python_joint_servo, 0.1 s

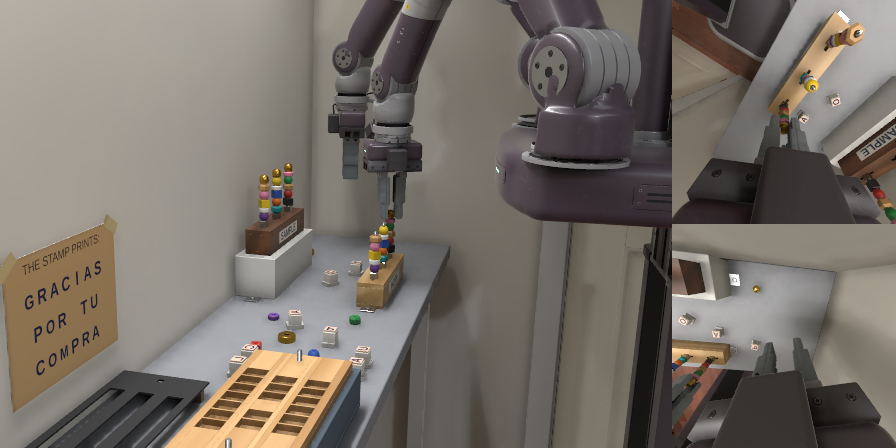R joints 22 28 26 93 0 33 -34, 430 -339 161, 0 0 -100, 21 -98 0, 26. L joints -52 34 30 81 1 34 160, 326 -150 128, -1 -1 -100, 94 33 -1, 15. Torso joints 766. Base. Camera 183 1201 424, 17 -96 -23, -98 -18 2
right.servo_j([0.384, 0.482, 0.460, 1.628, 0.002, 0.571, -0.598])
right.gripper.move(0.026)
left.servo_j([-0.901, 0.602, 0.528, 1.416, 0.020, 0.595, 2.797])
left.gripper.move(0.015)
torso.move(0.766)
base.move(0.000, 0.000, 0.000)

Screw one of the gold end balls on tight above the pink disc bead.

left.servo_j([-0.905, 0.598, 0.529, 1.418, 0.008, 0.595, 2.519])
left.gripper.move(0.000)
